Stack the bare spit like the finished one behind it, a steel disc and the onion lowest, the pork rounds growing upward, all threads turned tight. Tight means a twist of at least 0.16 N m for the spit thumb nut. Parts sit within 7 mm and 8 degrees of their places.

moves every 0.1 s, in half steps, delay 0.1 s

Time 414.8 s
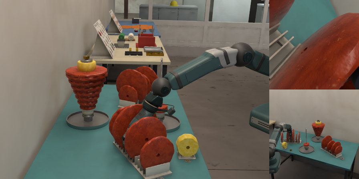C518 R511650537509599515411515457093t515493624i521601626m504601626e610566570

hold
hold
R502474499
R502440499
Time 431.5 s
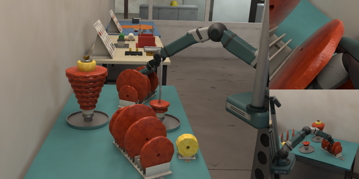C518 R515650712504600504410502544089t515495625i522599625m504598626e609557662

R500438500
R500400500
R502380499
R501366497t501516502i498488502
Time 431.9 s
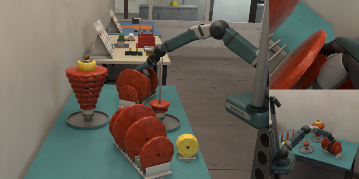C518 R515639712504600504410502544088t515495625i522599625m504597626e611552660

R503366491499502503500
R506368477497508509500
R514376460494514516500
R522392435489520527500
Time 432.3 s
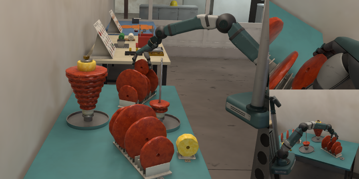C518 R515612710501600503411500546088t515495625i522600625m503596626e618543656

R528412412484524534500
R532432397480526542500
R535444393477524544500
R535450393472522545500t502515502i498486502m502499500
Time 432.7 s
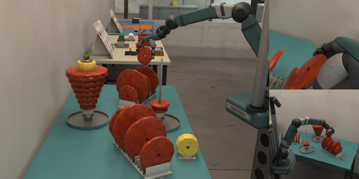C518 R520592691473596494423483562088t515495625i522600625m503596626e639525641

R532452392469518544500
R531452391467516544500
R530454394464512543500
R530456394463508542500
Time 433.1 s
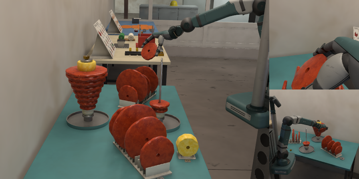C518 R525582672446582482437476574088t515495625i522600625m504596626e652520633

R528456395461504543500
R527456396460500541500
R526458399456498539500
R526460399455494537500
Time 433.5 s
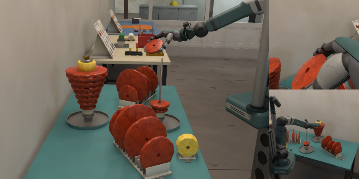C518 R531572651424556466447479583088t515495625i522600625m504596626e666518627

R525462400456490534500
R521474402454488533500
R520492410457486529500
R513528436469488518500
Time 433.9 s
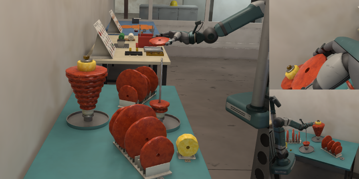C518 R536564630417522449446493584088t515495625i522600625m504596626e673518626

R506558462482492509500
R501568483
R500558493
R501534497
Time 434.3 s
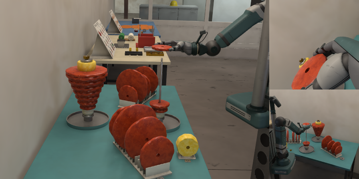C518 R537573621419505442442500581088t515495625i522600625m504596626e664518626

hold
hold
Ri497486502
hold
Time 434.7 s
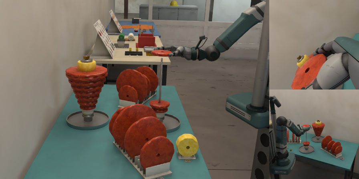C518 R537576621419506442442500581088t515495625i522600625m504596626e663518626

R501502502501500497500
R503506501503500493500
R504510502503500493500
R503512501503500493500
